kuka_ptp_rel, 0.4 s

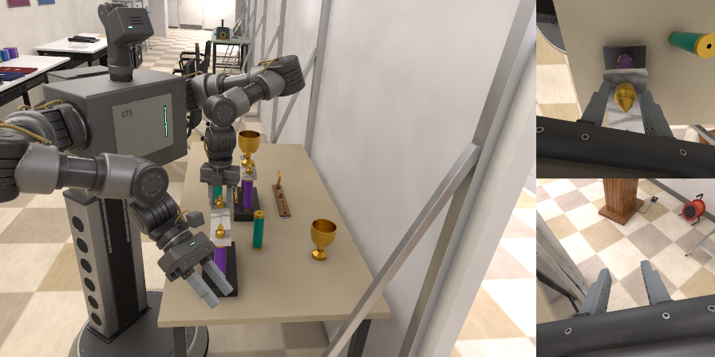R joints 111 43 -120 123 -57 -50 149, 616 -287 269, 82 -4 -57, 11 -97 22, 40. L joints 110 7 -104 133 -69 6 147, 349 72 208, 1 0 -100, 93 38 1, 41. Torso joints 727. Base. Camera 930 -713 786, -42 79 -45, 86 50 7

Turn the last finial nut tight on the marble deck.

L: GRIP(0.5)
